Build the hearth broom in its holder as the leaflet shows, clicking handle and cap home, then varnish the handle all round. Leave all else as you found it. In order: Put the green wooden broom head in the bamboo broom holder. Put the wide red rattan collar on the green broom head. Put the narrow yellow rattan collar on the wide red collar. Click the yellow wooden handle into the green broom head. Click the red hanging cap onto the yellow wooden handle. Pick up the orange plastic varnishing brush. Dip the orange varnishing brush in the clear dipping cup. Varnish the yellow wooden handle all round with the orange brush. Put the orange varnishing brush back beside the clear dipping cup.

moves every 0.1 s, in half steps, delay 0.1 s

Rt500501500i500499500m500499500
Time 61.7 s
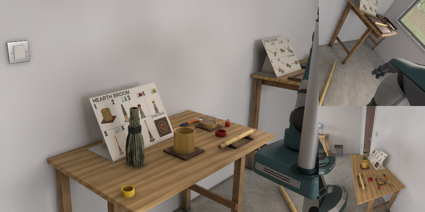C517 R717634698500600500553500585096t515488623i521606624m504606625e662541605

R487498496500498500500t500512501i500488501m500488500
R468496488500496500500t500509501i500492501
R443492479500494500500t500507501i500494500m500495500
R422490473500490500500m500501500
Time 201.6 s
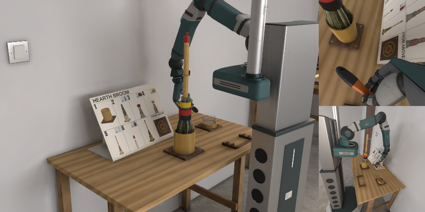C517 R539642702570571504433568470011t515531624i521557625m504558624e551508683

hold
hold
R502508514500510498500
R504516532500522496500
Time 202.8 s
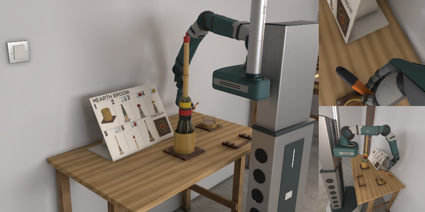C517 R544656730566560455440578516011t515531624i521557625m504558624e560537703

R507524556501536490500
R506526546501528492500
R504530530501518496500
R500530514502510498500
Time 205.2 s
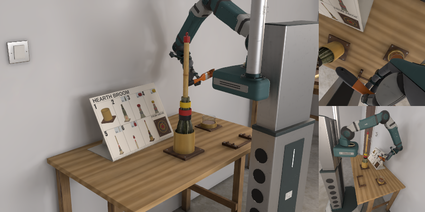C517 R549602701546511412509598516011t515531624i521557625m504558624e562506692

R511414440490510465500
R513414440490510465500
R511418442492508465500
R509424446494506467500
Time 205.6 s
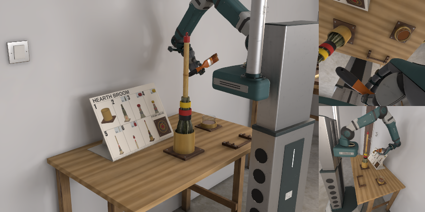C517 R551586690541496409530595510011t515531624i521557625m504558624e563499686

R508434453494504470500
R507444461495502476500
R504456469498500482500
R503468479498500486500t500517495m501493496
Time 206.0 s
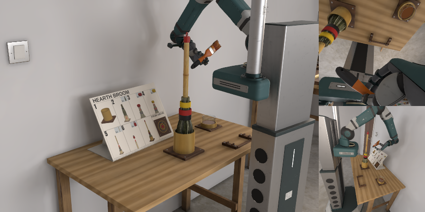C517 R552573681537487408548588507011t515531624i521557625m504558624e564492680

R502482488
hold
hold
hold
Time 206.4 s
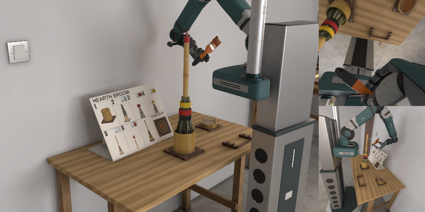C517 R553570679537485408552585506011t515531624i521557625m505558624e564490677

B499500496
B494500486
B487500472
B480501460
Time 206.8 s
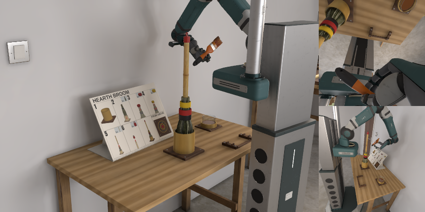C517 R557570680532484407552585504011t515531624i521557625m505558624e568490678

B475501450
B471501442
B468501436
R502500500 B465502429
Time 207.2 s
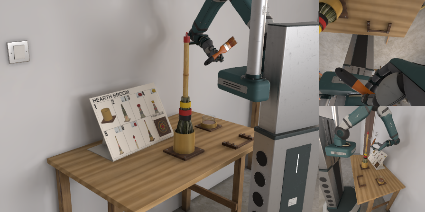C517 R574570679516484402552585495011t515531624i521557625m505558624e585490675

B465502427
B467502429
B470501435
B473501443
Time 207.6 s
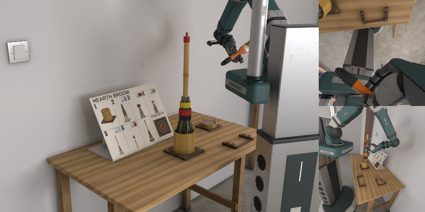C517 R595570674494484401549585484011t515531624i521557625m505558624e605490668

B478500454
B484500466
R496500502 B491500479
R496500502
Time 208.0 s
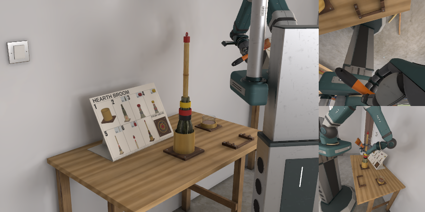C517 R605570669485485402548585479011t515531624i521557625m505558624e614490662

hold
hold
hold
Rt502517495m500493497
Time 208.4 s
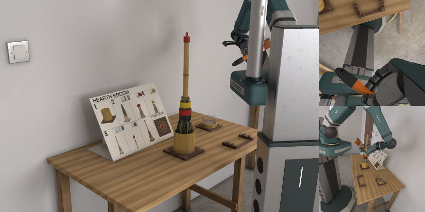C517 R605570669485484402548585479011t515531624i521557625m505558624e614490662

hold
hold
hold
R497506506510500499500
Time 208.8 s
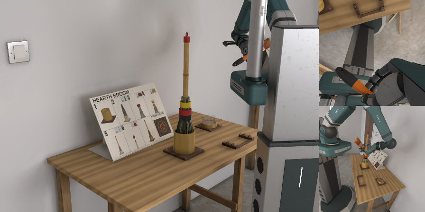C517 R605570669484484402548585479011t516531624i521557625m505558624e614490662

R492512515522502497500
R485518524536502496500
R482522531546504494500
R478528535556508493500
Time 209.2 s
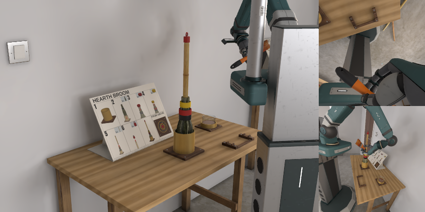C517 R602574674482507402550587497011t516531624i521557625m505558624e613486658

R474532537562510494500
R472532538564512498500
R472532538564514500500
R472534538565518502500
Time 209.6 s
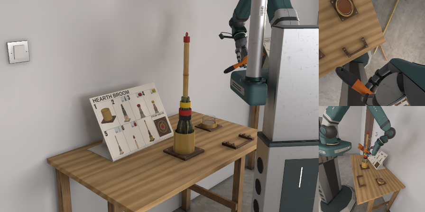C517 R597582681477543413552581526011t516531624i521557625m505558624e613480651

R470536536565520506500
R470538536566520510500
R470540534564520512500
R472542534563520516500
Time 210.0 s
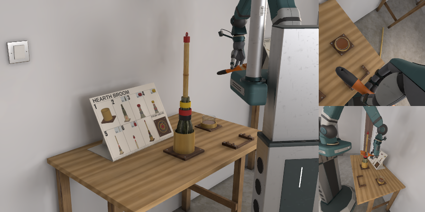C517 R590592691462577449554563555011t516531624i521557625m505558624e615473637

R472544532563520520500
R472548532561520523500
R472550534560520527500
R474552535558520529500
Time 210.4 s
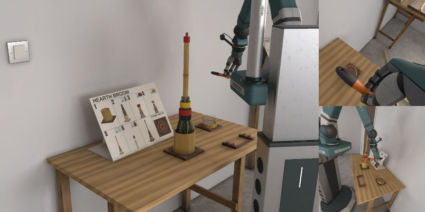C517 R584600699447584485554547570011t516531624i521557625m505558624e614472635

R474554535556518531500
R476554535557516533500
R476554537557514537500
R478554537555514539500
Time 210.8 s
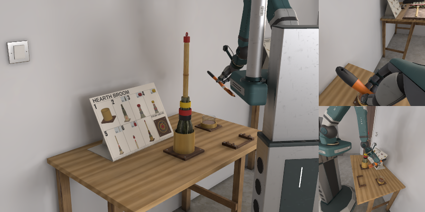C517 R577610708430568523554530579011t516531624i521557625m505558624e608480649

R479552539553512540500
R481550541553508540500
R485546540551506540500
R489544538547506536500
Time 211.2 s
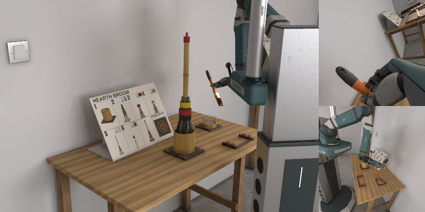C517 R572618718418533547554514583011t516531624i521557625m505558624e599507671

R492540535542504533500
R496538531536502528500
R497538527529502523500
R498538518520500516500
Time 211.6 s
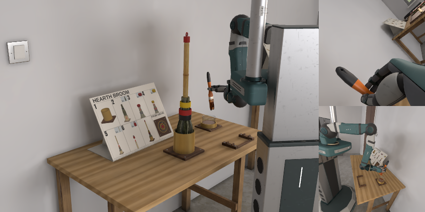C517 R570624725416501554554502584011t516531624i521557625m505558624e595536681

R501536510513500510500
R502524504
hold
Ri500491497m499494498
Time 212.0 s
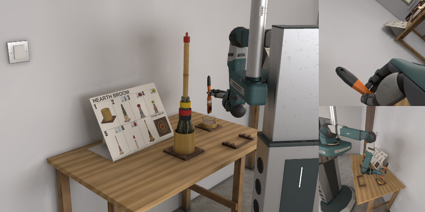C517 R570630727416491554554499584011t516531624i521557625m505558624e595550682

hold
R500504502
R498520502
R498540502502500502500
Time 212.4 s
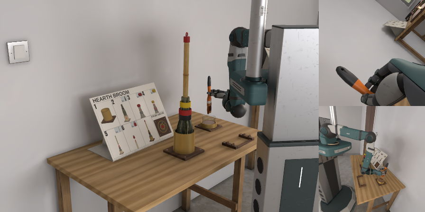C517 R570631727416491554554499584012t516531624i521558625m504558624e595550682

R500548502
R500548502
R500538500
R500528500
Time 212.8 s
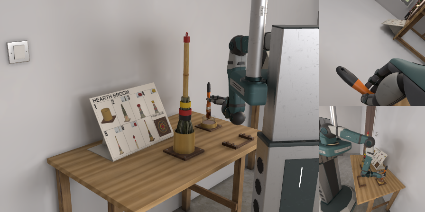C517 R569640727416490553554498584012t516531624i521558625m504558624e595560681

R502522500
R502520500
R502516500
R500512500
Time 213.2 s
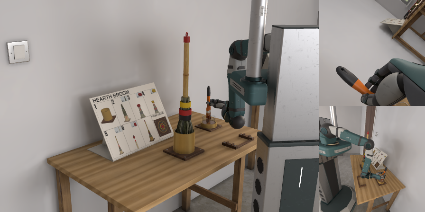C517 R569645727416490553554498584012t516531624i521558625m504558624e596565681

R500504500
R500496500
R500486500
R500482500
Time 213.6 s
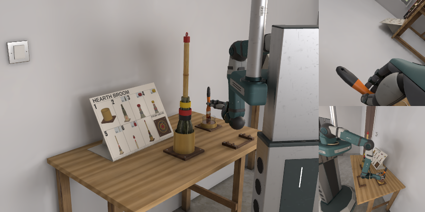C517 R569645727416490554554498584012t516531624i521558625m504558624e596566681

R500478500
R500476500
R500468500
R500458500
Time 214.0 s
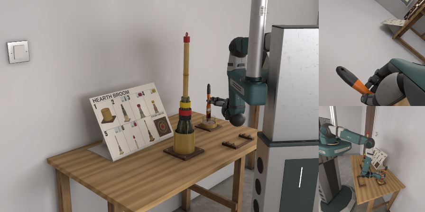C517 R570641727416490554554498584012t516531624i521558625m504558624e595562681

R498450498500500498500
R495444495499500494500
R484442486499498478500
R475442475497494462500
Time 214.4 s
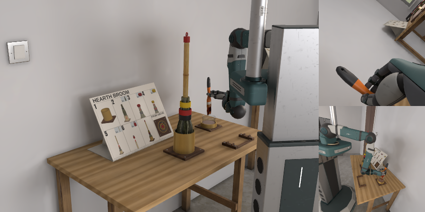C517 R568629726415496553553495584012t516531624i521558625m504558624e594547682

R465442464497492448500
R462444456496488440500
R460446455498484436500
R462448454498480436500
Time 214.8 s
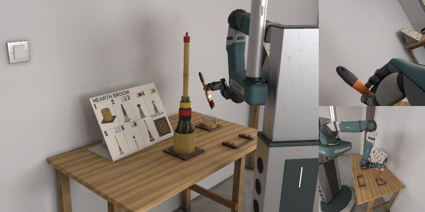C517 R562619718417532547541478588012t516531624i521558625m504558624e591523676

R464448454500478436500
R468450454500474437500
R472450453500472437500
R474448453500470439500t500517495m501493497
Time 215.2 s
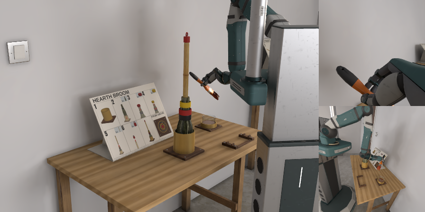C517 R557611709431563536517466593012t516531624i521558625m504558624e591505666

R480446452503468441500
R486446449503464441500
R490446449503462441500
R493444446501460443500
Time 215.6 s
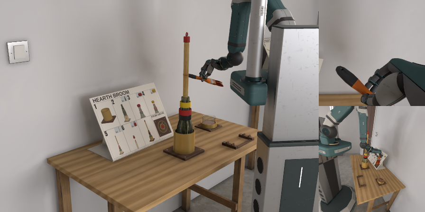C517 R554601699456587524480465591012t516531625i521557625m504558625e596483648

R497444442499458446500
R500444439499456448500
R504446435500454450500
R504446433498452452500
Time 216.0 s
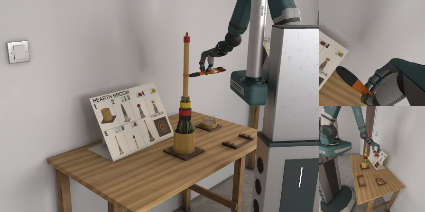C517 R556589685490598516438481577012t516531625i521558625m504558625e610468621

R505448429498450454500
R505448425497448456500
R502452421495446458500
R502454419495446460500
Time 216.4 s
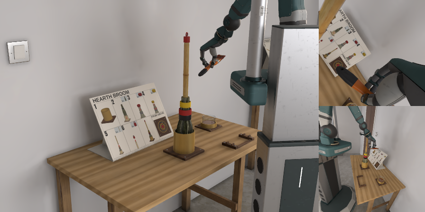C517 R559580672513598516415502553012t516531625i521558625m504558625e619465608

R500456417493444463500
R499458415494442465500
R497460414494442467500
R497464412494440468500
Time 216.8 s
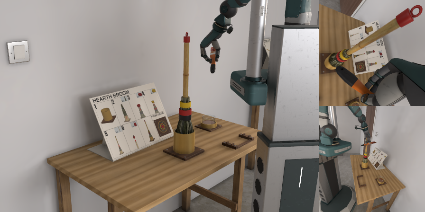C517 R561571656530593522405527515012t516531625i521558625m504558625e629464598

R495466412492440469500
R495466414492440471500
R494468416493440473500
R492470418495442474500
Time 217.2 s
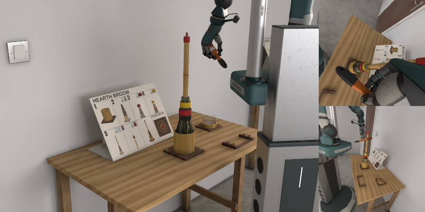C517 R561564640537587534416547474012t516531625i521557625m504558625e635465596

R491474427495446476500
R490476435495452478500
R487480447496460482500
R487484457496466484500
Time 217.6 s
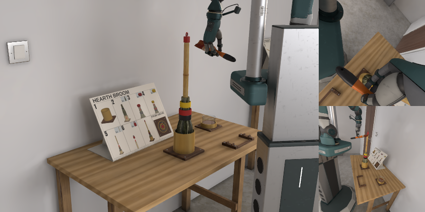C517 R560557625535582546442557442012t516531625i521557625m504558625e635465599

R482488472499476488500
R482492486499484492500
R487496496500492496500
hold
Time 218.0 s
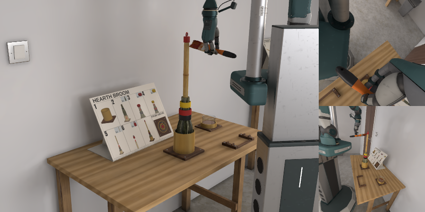C517 R557556622534580550454560434012t516531625i521557625m504558625e631464601

hold
R500500500
R496500500
R485498508
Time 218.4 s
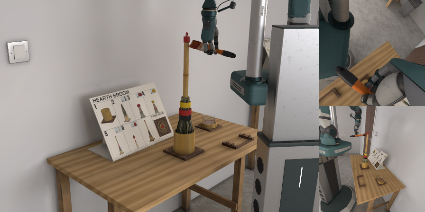C517 R557556621534580550454560434012t516531625i521557625m504558625e631464601

R474496515500498498500
R468496520
R470498522
R482502516
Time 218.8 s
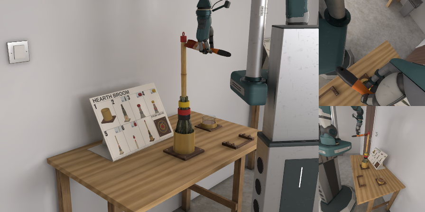C517 R552555625534580550455560434012t516531625i521558625m504558625e626464602

R491504511500500502500
R499510510
R501516512500502502500
R501526508
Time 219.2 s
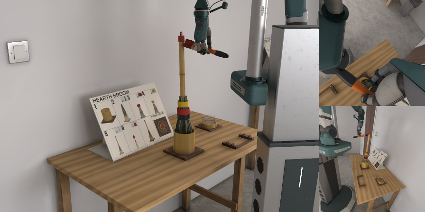C517 R550557627534580550455560434012t516531625i522558625m505558625e622464602

R500536502
R502554498
R502568498
R504576498
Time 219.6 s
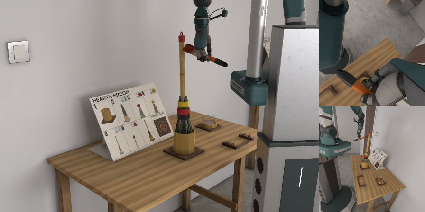C517 R551567627534580550454560434011t516531625i522558625m504558624e618464604

R504576498
R504576498
R504578498
R504578498
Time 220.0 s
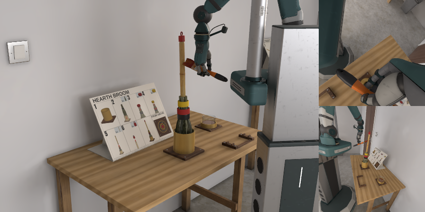C517 R551583627534580550454560434011t516531625i522558625m504558624e608466606

R504576498
R504576498
R502576498
R502576498
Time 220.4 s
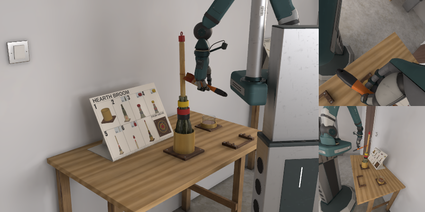C517 R552597626534580550454560434011t516531625i522558625m504557624e599468608

R502574498
R502558500
R502540500
R502524500
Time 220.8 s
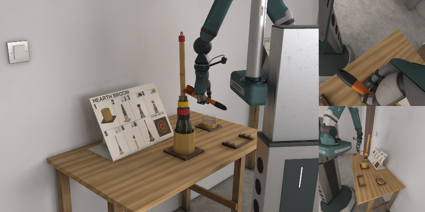C517 R552611626534580550454560434011t516531625i522558625m504557624e587474611

R502516500
R500508500
R502502498
R511490491
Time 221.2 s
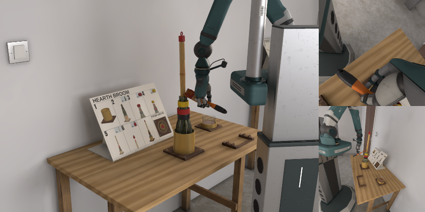C517 R553614626534580550454560434011t516531625i522558625m504557624e583476612

R524480483
R531474476
R529472472500502498500
R515474460499512494500
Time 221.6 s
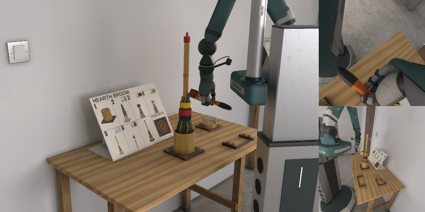C517 R558609621534580549454560435012t516531625i522558625m504558625e590472609

R498478450499526488500
R475488443500542484500
R455494443504554483500
R439498447506562487500
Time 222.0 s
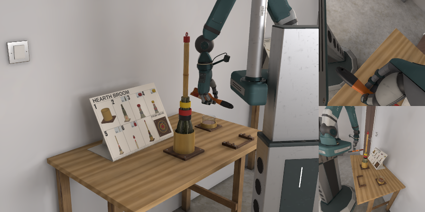C517 R556606611550576540446564445012t516531625i522558625m504558625e590472605

R430498454507564491500
R421496466508566499500
R412492475509566505500
R404488492507568511500
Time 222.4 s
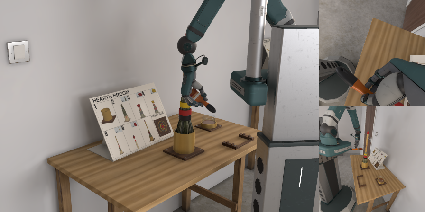C517 R541605601567572517431569477012t516531625i522558625m504558625e580477602

R400484506506566515500
R402484522504566516500
R405486532503564512500
R418488538501558508500
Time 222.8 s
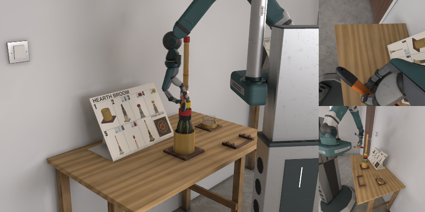C517 R521602602562578489424563515012t516531625i522558625m504558625e575480604

R435490542501552506500
R453492542500544504500
R469494540500538502500
R487496538500528502500
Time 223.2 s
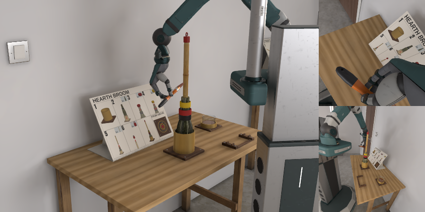C517 R507601610551579467433561543012t516531625i522558625m504558625e569485609

R500496532500520502500
R506498519
hold
R500500502500500500500m500492496
